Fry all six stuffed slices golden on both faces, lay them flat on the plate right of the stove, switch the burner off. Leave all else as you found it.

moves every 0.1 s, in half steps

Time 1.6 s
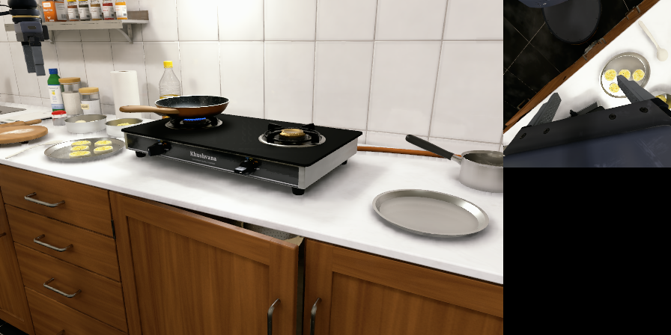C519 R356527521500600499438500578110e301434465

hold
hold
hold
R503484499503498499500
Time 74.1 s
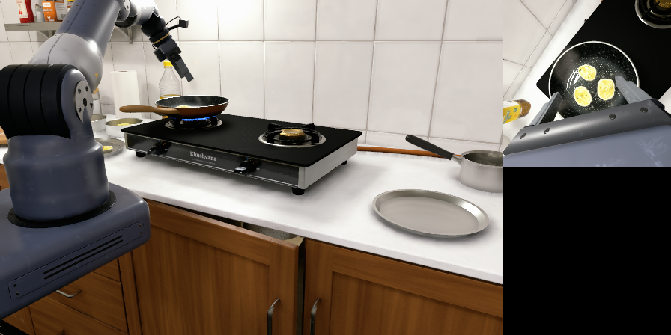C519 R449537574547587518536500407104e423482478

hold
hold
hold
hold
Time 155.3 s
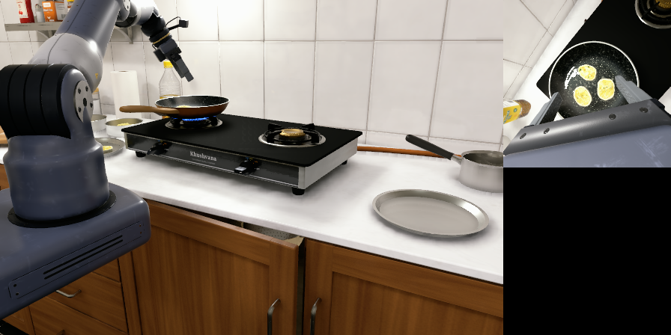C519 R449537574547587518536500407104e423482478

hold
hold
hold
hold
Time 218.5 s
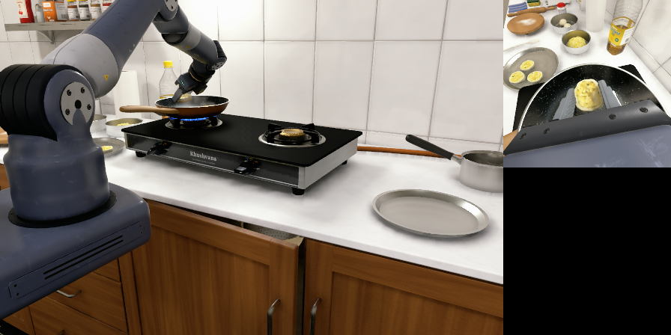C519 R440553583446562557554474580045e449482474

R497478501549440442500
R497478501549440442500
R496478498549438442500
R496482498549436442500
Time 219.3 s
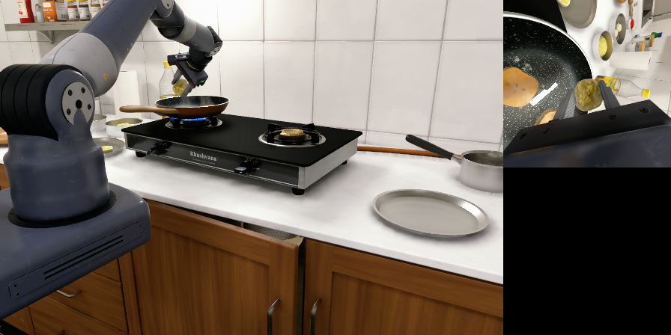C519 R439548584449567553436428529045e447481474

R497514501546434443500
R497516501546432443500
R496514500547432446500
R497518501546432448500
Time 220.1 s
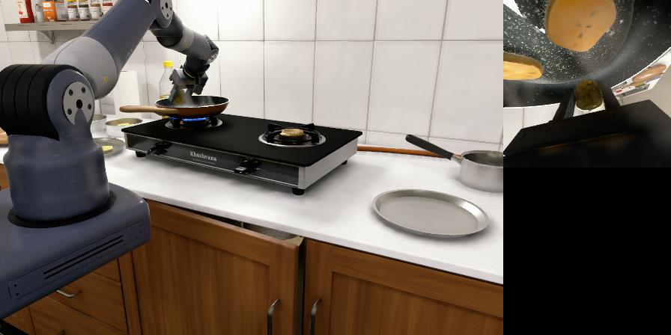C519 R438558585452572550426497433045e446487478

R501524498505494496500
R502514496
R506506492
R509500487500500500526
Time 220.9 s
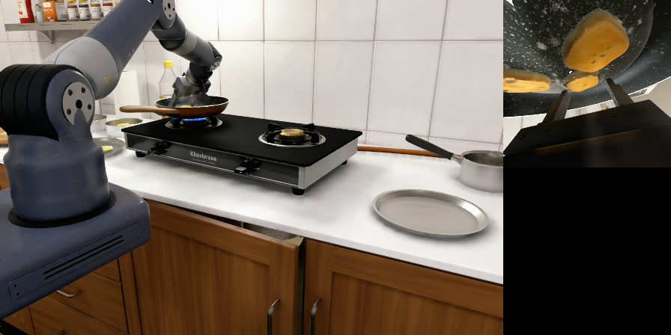C519 R440562583452572550428500431071e447486477

R502498496
hold
hold
hold
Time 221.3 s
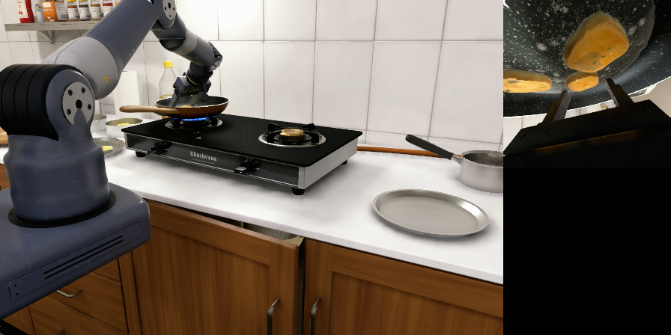C519 R440562583452572550428500431071e447486477

hold
hold
R500496496
R500488496
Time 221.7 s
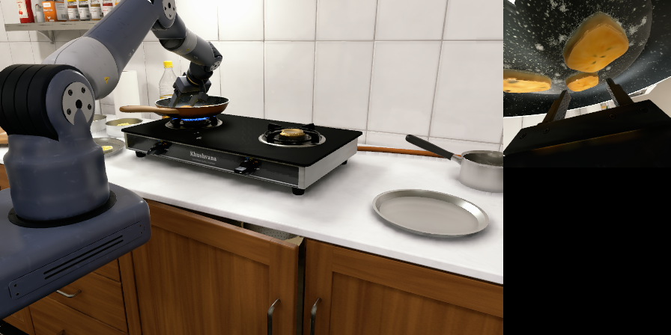C519 R440562582452572550428500431071e447486477

R502476496502500496533
R503462495508494489500
R504452493516488479500
R506448489522480462500
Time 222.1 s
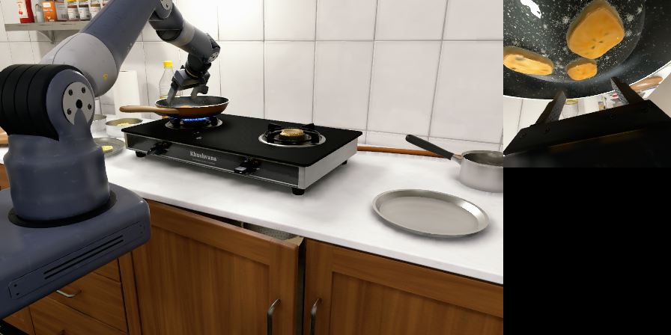C519 R441555582456573552432511428094e446480474

R509448487528472447500
R511454483529462434500
R514464482527456424500
R514472482519452417500
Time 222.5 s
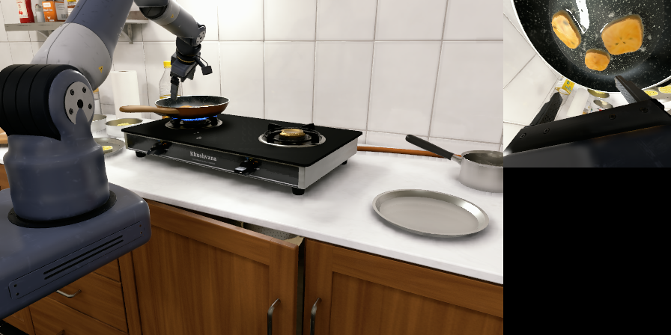C519 R443545579477577559469552420104e440468467

R515478481510452417500
R515480481500448419500
R517482482492446421500
R517482482484446424500
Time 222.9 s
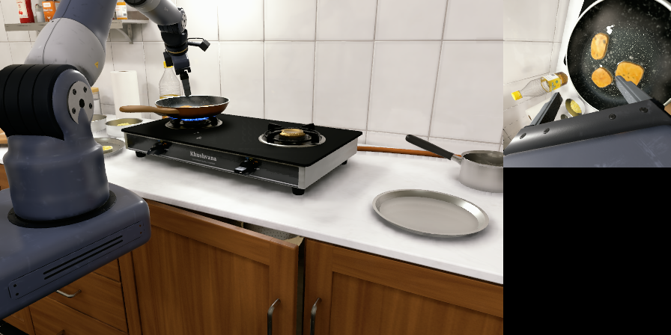C519 R446541576503582557537552423104e434462463

R515484481477446429500
R516484483473450440500
R515488485474458452500
R508492489479468466500
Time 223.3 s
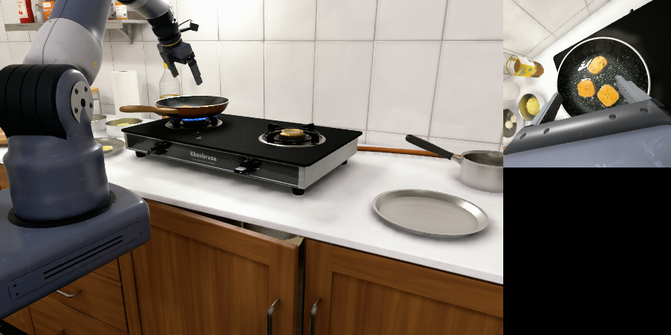C519 R449538573523586546579511440104e430463464

R505494491487480482500
R506496494493490492500
hold
hold
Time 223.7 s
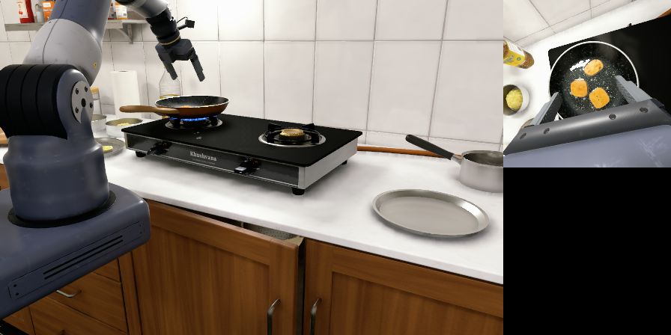C519 R450537572526587543586499448104e429464465

R499496497
hold
hold
hold
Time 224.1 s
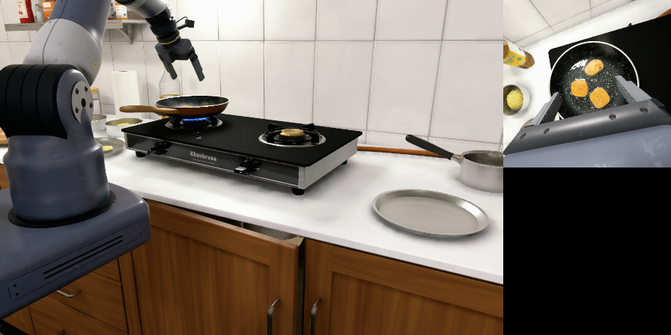C519 R450537572526587543585500448104e429464465

hold
hold
hold
hold
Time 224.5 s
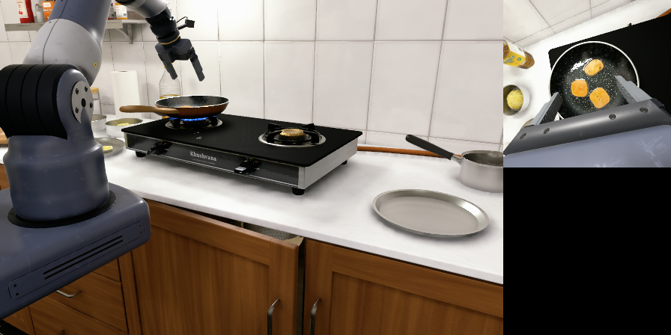C519 R450537572526587543585500448104e429464465

hold
hold
hold
hold
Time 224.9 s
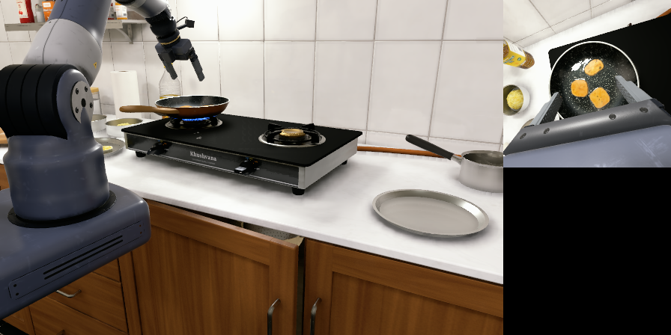C519 R450537572526587543585500448104e429464465

hold
hold
hold
hold
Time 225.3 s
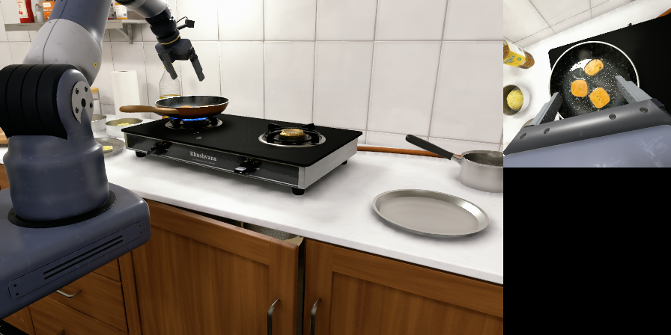C519 R450537572526587543585500448104e429464465

hold
hold
hold
hold
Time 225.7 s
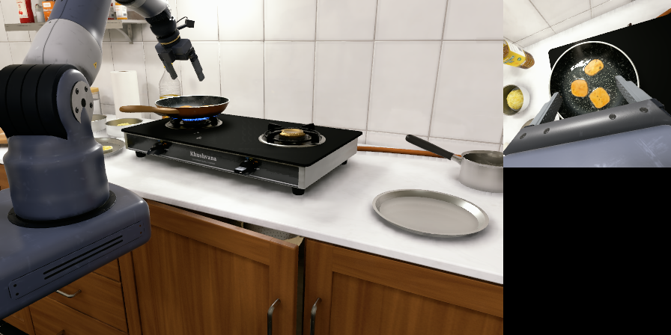C519 R450537572526587543585500448104e429464465

hold
hold
hold
hold
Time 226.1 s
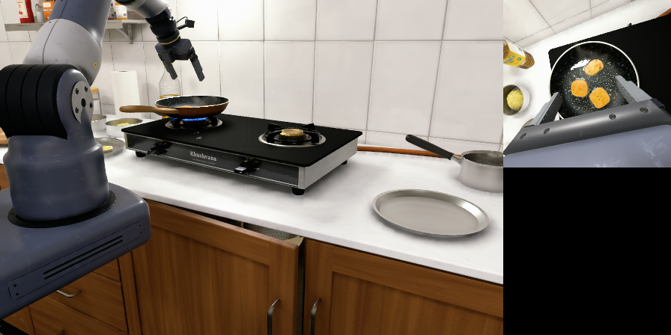C519 R450537572526587543585500448104e429464465

hold
hold
hold
hold
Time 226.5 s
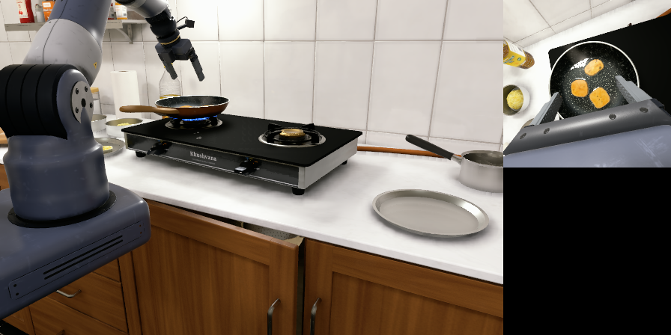C519 R450537572526587543585500448104e429464465

hold
hold
hold
hold
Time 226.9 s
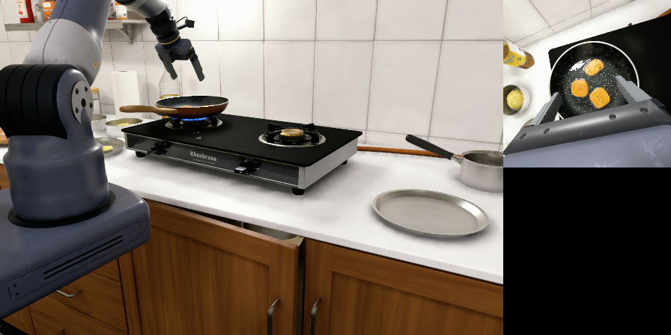C519 R450537572526587543585500448104e429464465

hold
hold
hold
hold
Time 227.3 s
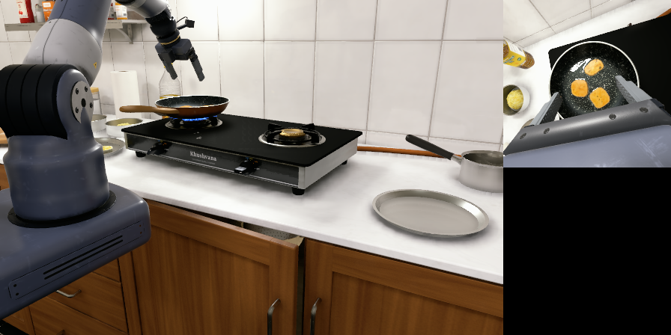C519 R450537572526587543585500448104e429464465

hold
hold
hold
hold
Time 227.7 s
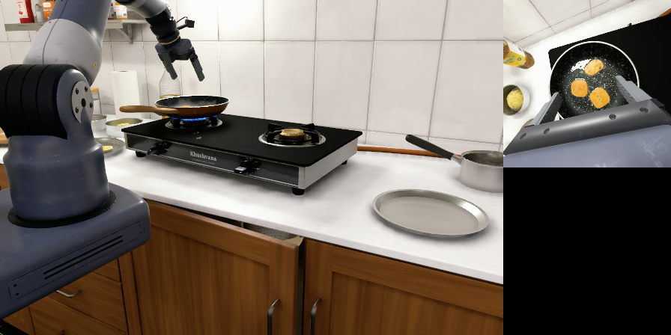C519 R450537572526587543585500448104e429464465

hold
hold
hold
hold
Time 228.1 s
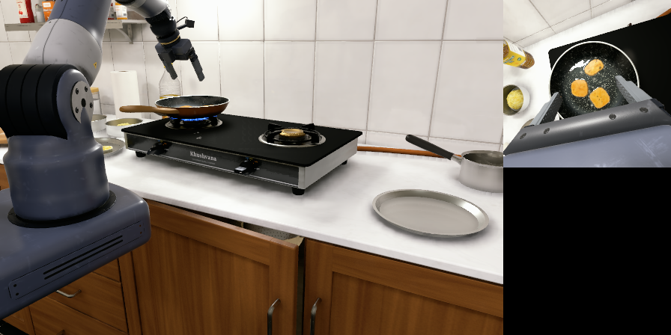C519 R450537572526587543585500448104e429464465

hold
hold
hold
hold
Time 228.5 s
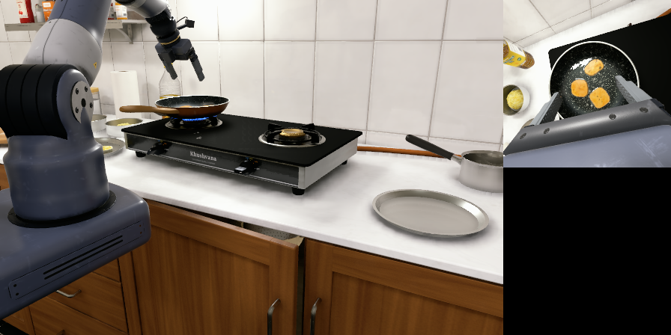C519 R450537572526587543585500448104e429464465

hold
hold
hold
hold
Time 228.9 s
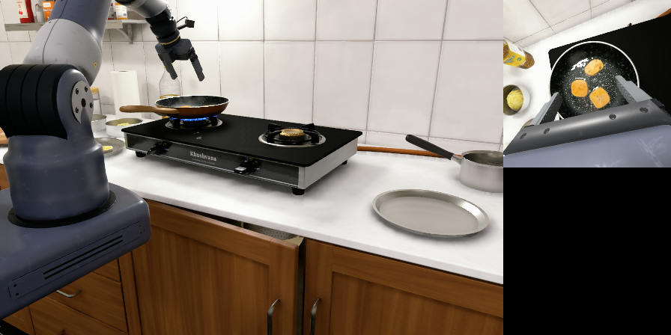C519 R450537572526587543585500448104e429464465

hold
hold
hold
hold
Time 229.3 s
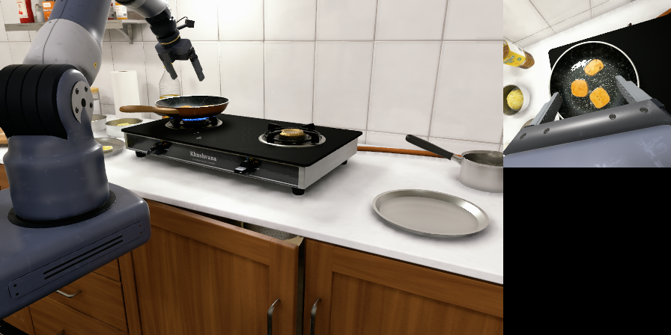C519 R450537572526587543585500448104e429464465

hold
hold
hold
hold
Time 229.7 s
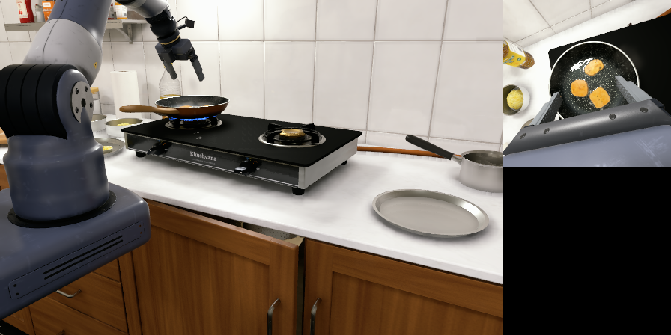C519 R450537572526587543585500448104e429464465

hold
hold
hold
hold
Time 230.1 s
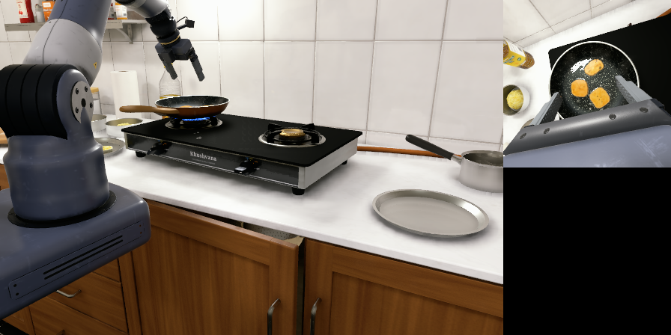C519 R450537572526587543585500448104e429464465

hold
hold
hold
hold
